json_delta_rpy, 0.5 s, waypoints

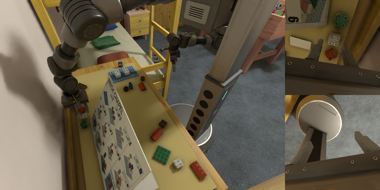R 230 16 21, -11 -14 -98, 67 -74 3, 110. L 227 743 61, 0 -1 -100, 31 95 -1, 48. Base. Camera -339 788 665, 54 -43 -72, -64 -77 -1

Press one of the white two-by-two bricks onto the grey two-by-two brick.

{"right": {"position": {"x": 0.1, "y": -0.2, "z": -0.1}}, "left": {"position": {"x": -2.3, "y": 4.4, "z": -9.6}, "rotation": {"roll": 0.3, "pitch": 0.0, "yaw": 0.0}}}
